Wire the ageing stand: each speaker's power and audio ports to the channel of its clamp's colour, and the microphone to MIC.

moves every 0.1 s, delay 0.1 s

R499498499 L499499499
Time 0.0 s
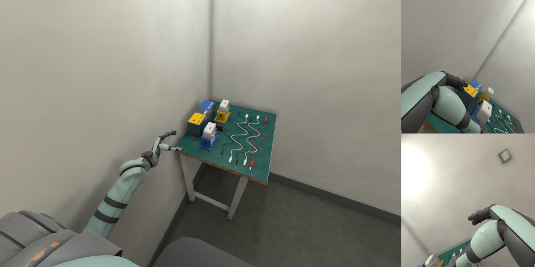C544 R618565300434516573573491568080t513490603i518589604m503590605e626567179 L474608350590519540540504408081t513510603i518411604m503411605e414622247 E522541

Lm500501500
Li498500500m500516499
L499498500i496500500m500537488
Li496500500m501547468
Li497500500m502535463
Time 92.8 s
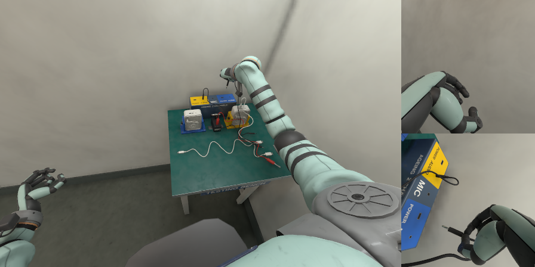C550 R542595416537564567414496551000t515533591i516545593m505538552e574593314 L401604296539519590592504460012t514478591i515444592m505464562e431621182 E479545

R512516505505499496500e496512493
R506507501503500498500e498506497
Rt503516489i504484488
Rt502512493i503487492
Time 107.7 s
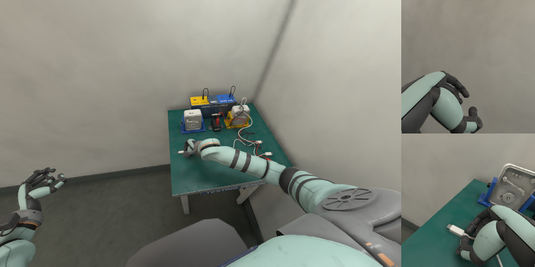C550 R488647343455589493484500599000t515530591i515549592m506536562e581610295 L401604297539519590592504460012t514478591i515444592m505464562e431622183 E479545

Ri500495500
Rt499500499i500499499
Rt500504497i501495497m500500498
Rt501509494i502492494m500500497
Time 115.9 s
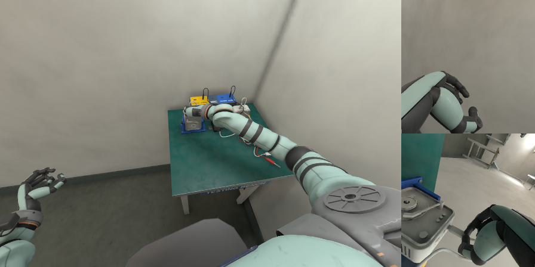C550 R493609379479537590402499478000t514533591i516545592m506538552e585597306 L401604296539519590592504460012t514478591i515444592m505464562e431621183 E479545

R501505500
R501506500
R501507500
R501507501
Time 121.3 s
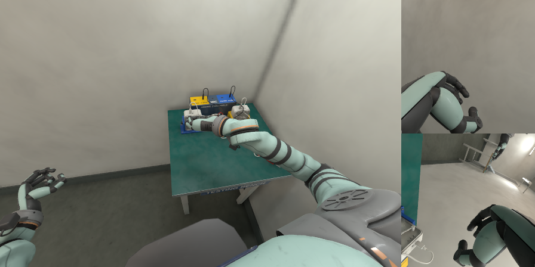C550 R501592346479537590402499478012t515522591i515557592m505536562e596601294 L401604297539519590592504460012t514478591i515444592m505464562e431621183 E479545

R500500498
R500511493496501500500e496509492
R499529484488503500500e489523479
R499546472480506500500e481535462
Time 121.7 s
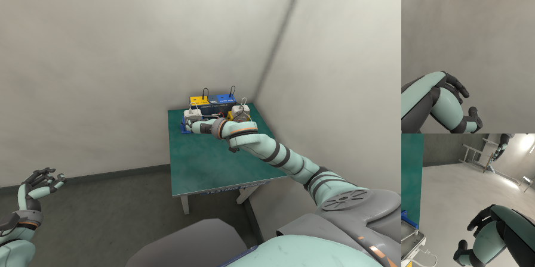C550 R501596344481542589402498479012t515522591i515557592m505536562e596603292 L401604296539519590592504460012t514478591i515444592m505464562e431621183 E479545

R498555460474507499500e474541447
R497556451472508499500e468538437
R496548449473508499500e467530436
R496536454476507499500e469519444
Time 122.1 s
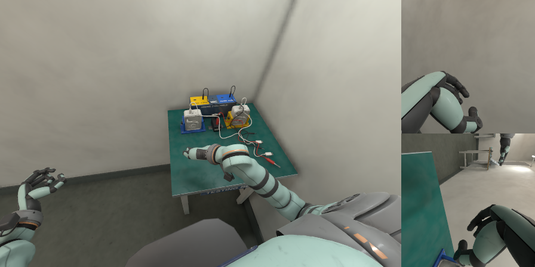C550 R500622325490573568401493492012t515522591i515557592m505536562e585620269 L401604297539519590592504460012t514478591i515444592m505464562e431621183 E479545

R497522466483505499500e476510459
R499510482491502500500e487504478
R500503494
R501499499499500500500
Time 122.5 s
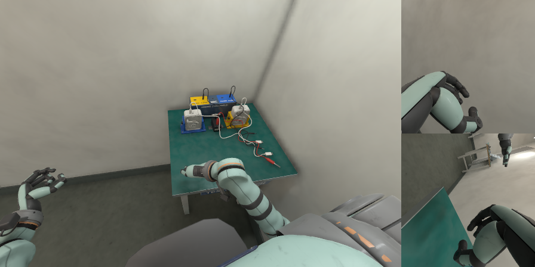C550 R499631312493586551400493500012t515522591i515557592m505536562e576625251 L401604297539519590592504460012t514478591i515444592m505464562e431621183 E479545

hold
hold
R500499500 B500499498
B501497491
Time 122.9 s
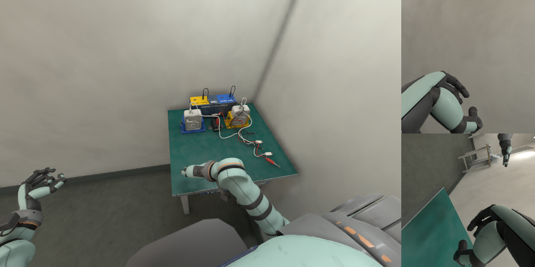C550 R499631312494586550400493500012t515522591i515557592m505536562e575625251 L401604297539519590592504460012t514478591i515444592m505464562e431622183 E479545

B502494480
B503490468
B504486458
B505483448
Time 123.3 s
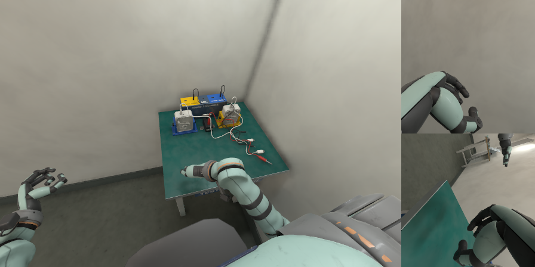C550 R499631312494586551400493500012t515522591i515557592m505536562e575625252 L401604297539518590592504460012t514478591i515444592m505464562e432622182 E479545

B505480440
B505478433
B505477429
B506476426
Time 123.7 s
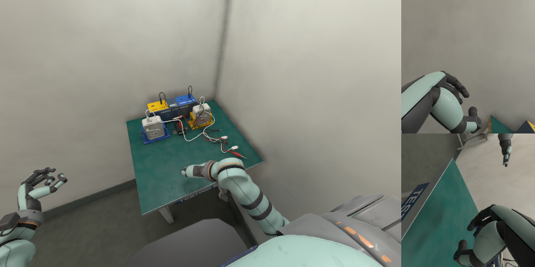C550 R499631312494586550400493500012t515522591i515557592m505536562e575625251 L401604297539519590592504460012t514478591i515444592m505464562e431622183 E479545

B506476425
B506476426
B506477429
B505478434
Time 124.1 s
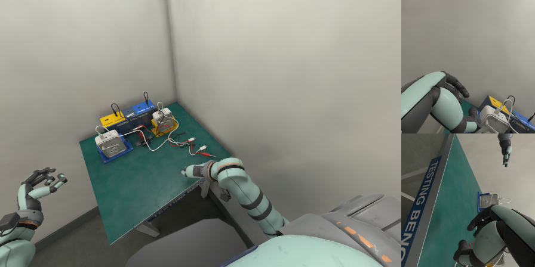C550 R499631312494586550400493500012t515522591i515557592m505536562e573625252 L401604297539519590592504460012t514478591i515444592m505464562e431622180 E479545

B505480440
B504483449
B503487458
B503490468
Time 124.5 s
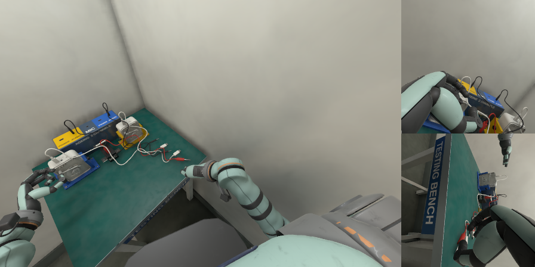C550 R499631312493586550400492500012t515522591i515557592m505536562e574625251 L401604296539519590592504460012t514478591i515444592m505464562e430621181 E479545

B502494480
B501497492
hold
hold
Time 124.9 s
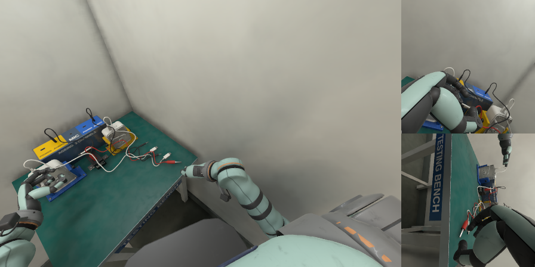C550 R499631312493586550400493500012t515522591i515557592m505536562e575625251 L401604297539519590592504460012t514478591i515444592m505464562e431622183 E479545

hold
hold
hold
E502501
E517502
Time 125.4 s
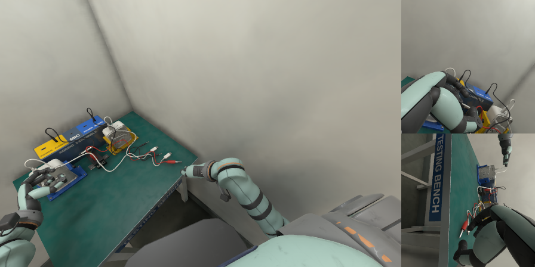C550 R499631312494586551400493500012t515522591i515557592m505536562e575625251 L401604297539519590592504460012t514478591i515444592m505464562e431622183 E479545

E545505
E577508
E600511
E605512
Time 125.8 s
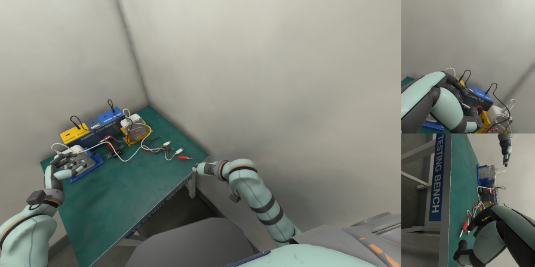C551 R512631312502586551401493516012t515522591i515557592m505536562e577625239 L413603312553519583584504446012t514478591i515444592m505464562e424621195 E488546

E592510
E561507
hold
hold
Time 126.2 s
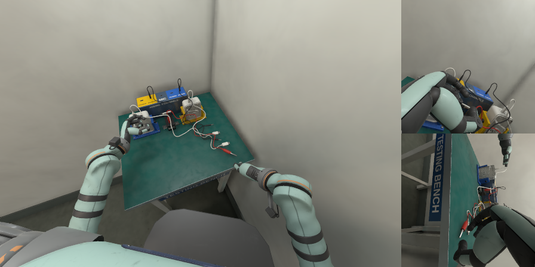C554 R543630302522586546416493553012t515522591i515557592m505536562e575624209 L452603341581519555556504417012t514478591i515444592m505464562e417620229 E511548

hold
hold
hold
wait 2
L507500501500502500500
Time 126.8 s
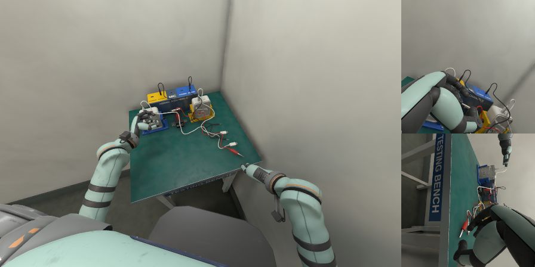C554 R546630300524586545418493557012t515522591i515557592m505536562e574624206 L457603343583519552552504415012t514478591i515444592m505464562e417620233 E514549

L525503504499508501500
L552508508498516502500e501503531
L578514507498525505500e505503547
L597519500499533510500e505499560
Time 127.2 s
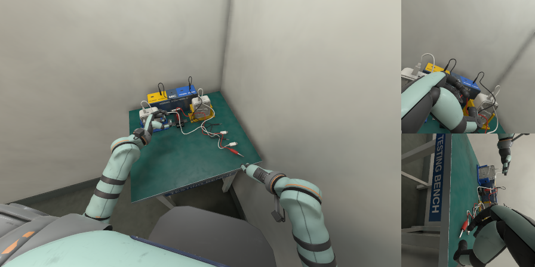C554 R546630300524586545418493557012t515522591i515557592m505536562e574624206 L474606346591521536536503407012t514478591i515444592m505464562e417621240 E514549

L603524490500537515500
L596530480501539521500
L576536475504537525500
L552540477506533526500e509473564
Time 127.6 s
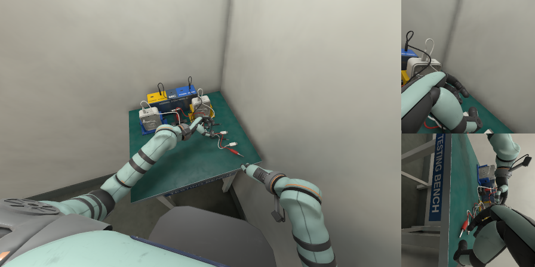C554 R546630300524586545418493557012t515522591i515557592m505536562e574624206 L520622337585550480474506404012t514478591i515444592m505464562e422616275 E514549

L529538484506527524500e507471555
L512530492505519520500e506474541
L503519497503512514500e505482526
L499508499502506507500e502490513
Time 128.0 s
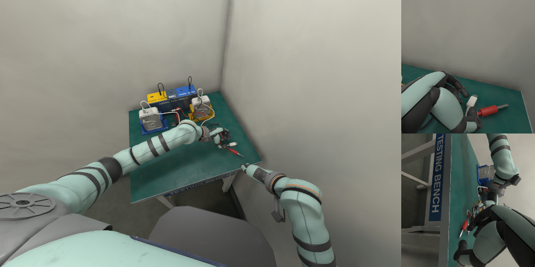C554 R546630300524586545418493557012t515522591i515557592m505536562e574624205 L527636332559572463446501416012t514478591i515444592m505464562e424608291 E514549

hold
hold
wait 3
L501498499
hold
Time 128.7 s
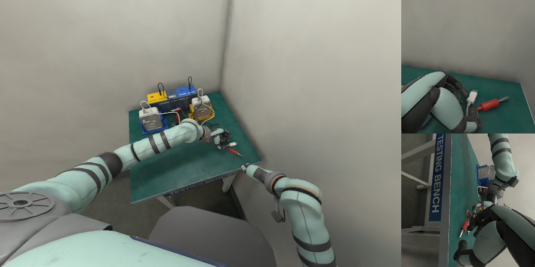C554 R546630300524586545418493557012t515522591i515557592m505536562e574624206 L527637332556574462444500417012t514478591i515444592m505464562e424605294 E514549

hold
L501500499t500499500i500501500
L506506496
L510512493t500496498i500504498
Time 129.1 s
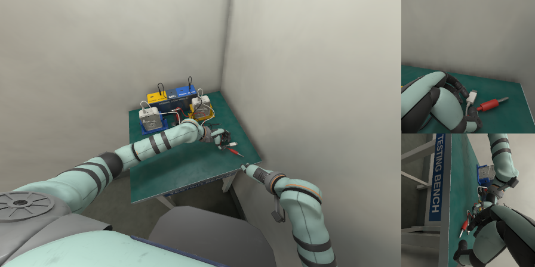C554 R546630300524586545418493557012t515522591i515557592m505536562e574624206 L528638332556574462444500417011t514478591i515444592m505464562e425605294 E514549

L509513494t500498500i500503500
L505512496500499500500t500498499i500502499
L502510497t501494498i501506497m500499498
L501507498t500501500i500501500m500499501
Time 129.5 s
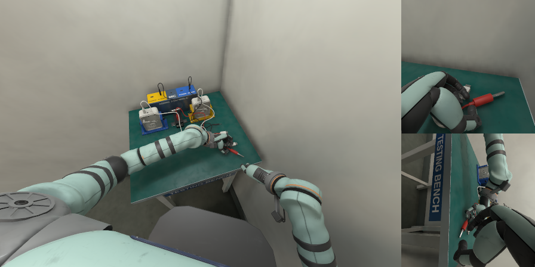C554 R546630300524586545418493557012t515522591i515557592m505536562e574624206 L531644330556574462444500417007t514475590i515447591m505464562e428608292 E514549

Lt500498500i500504500m501500500
Lt501495499i501506499m500500497
Lt501491496i501509497m500500497
Lt501491496i501509497m500500497
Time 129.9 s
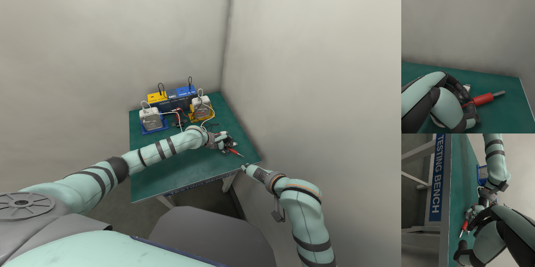C554 R546630300524586545418493557012t515522591i515557592m505536562e574624206 L531644331556574463444501417000t515470589i516452589m505463559e429609292 E514549

L499504498t501492497i501507498m500500497
Li501508498
Lt501491496i501508497m500500497
Lt501491495i501509496
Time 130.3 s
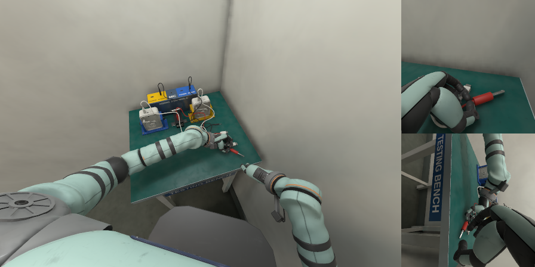C554 R546630300524586545418493557012t515522591i515557592m505536562e574624206 L531644331556574463444501417000t515468589i516454589m505463556e429609292 E514549

Lt501490495i502510496m500500498
Lm500499498
Lt501489494
hold
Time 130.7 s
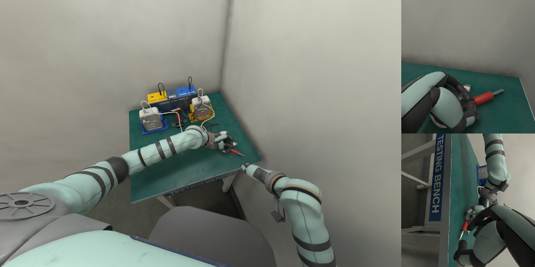C554 R546630300524586545418493557012t515522591i515557592m505536562e574624206 L531644331556574463444501417000t515469590i516455590m505463553e429609292 E514549

L499505498
hold
Lt501487492i502511493
L499501498t502483490i503514491
L499496498t502483489
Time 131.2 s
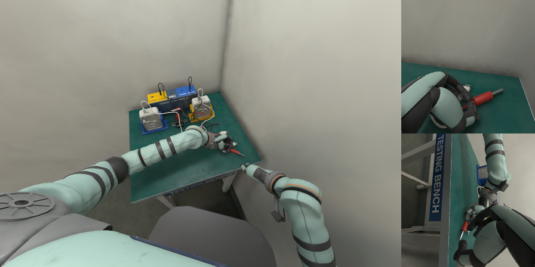C554 R546630300524586545418493557012t515522591i515557592m505536562e574624206 L531644331556574463444501417000t515469590i516455590m505462553e429609292 E514549

L500486499t502483489i503515490
L500475499t502483489i503515490
L500470499t501487493i502511494m500500499
L500470499t501491495i502508496
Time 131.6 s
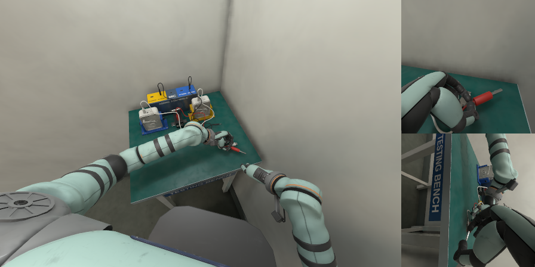C554 R546630300524586545418493557012t515522591i515557592m505536562e574624205 L531637330556574463445500417000t515469591i516455591m505462553e428607293 E514549

L500474499
L500479500
L500487500
hold
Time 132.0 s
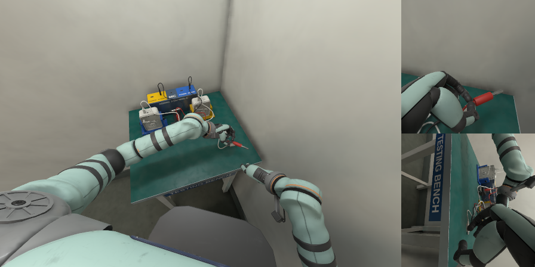C554 R546630300524586545418493557012t515522591i515557592m505536562e574624206 L531627330556574463445500417000t515469591i516455591m505462552e427604296 E514549

hold
hold
L498499500
L490499510503502505500e498494507
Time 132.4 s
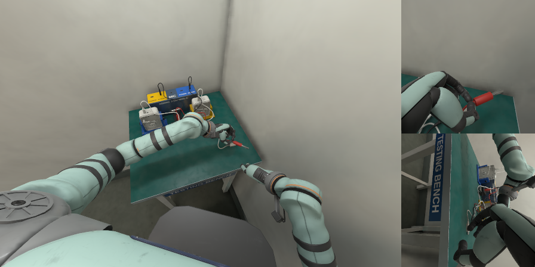C554 R546630300524586545418493557012t515522591i515557592m505536562e574624206 L531627330556574463444500417000t515469591i516455591m505462552e427604297 E514549

L476498528509505515500e496483516
L461494543516507525500e495472524
L450484553522507534500t501489493i502510494e496465527
L442472558528506541500t501487492i502511493m500500501e499462527
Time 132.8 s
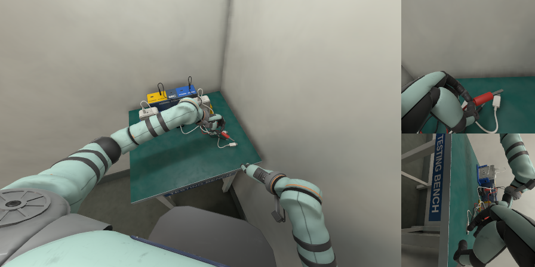C554 R546630300524586545418493557012t515522591i515557592m505536562e574624206 L517626345529592474438498421000t515469591i516455591m505462552e425596303 E514549

L435457561533505546500t502485491i503513492e499460525
L427440561536502549500t502483489i503514490e496460521
L422423556534498547500t502482488i503516489e491461516
L428418543526494537500t503481487i504517488e488465510
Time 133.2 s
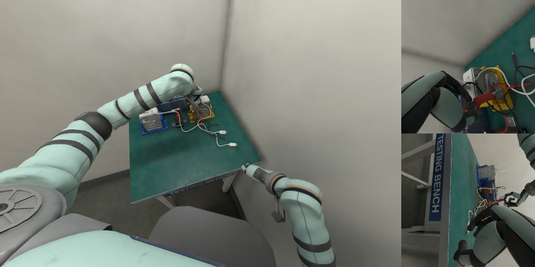C554 R546630299524586545418493557012t515522591i515557592m505536562e574624205 L480600377455585526439492421000t515469591i516455592m505462553e421575314 E514549

L449436524516493523500
L475465510508496512500
L493488502
hold
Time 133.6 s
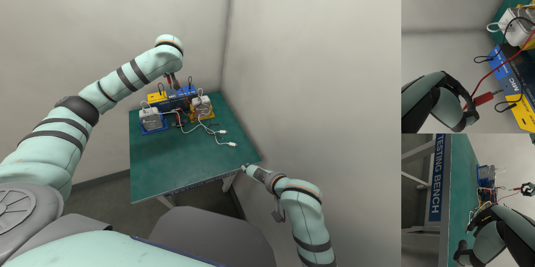C554 R546630299524586545418493557012t515522591i515557592m505536562e574624205 L465582384436569534446491416000t515469592i516456592m505462553e418568316 E514549

hold
Lt502482488i503515489
Lt501486492i502511493m500499499
L500499498t501489494i502509495
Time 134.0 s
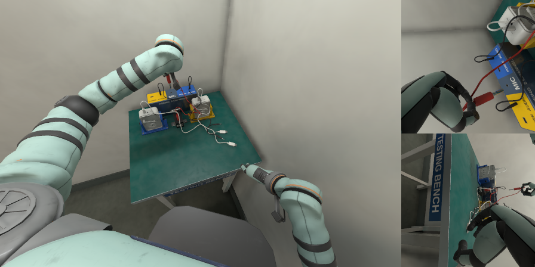C554 R546630299524586545418493557012t515522591i515557592m505536562e574624205 L465582384436568534446491416000t515469592i516456592m505462553e418568316 E514549

hold
hold
hold
hold
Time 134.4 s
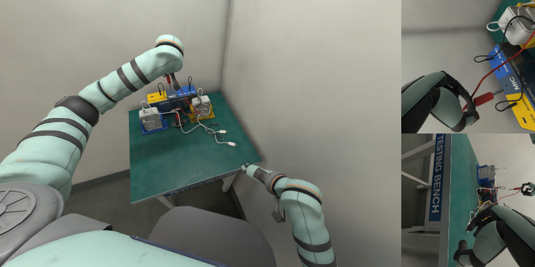C554 R546630299524586545418493557012t515522591i515557592m505536562e574624205 L465582384436568534446491416000t515469592i516456592m505461552e418568316 E514549

hold
hold
hold
L497502508
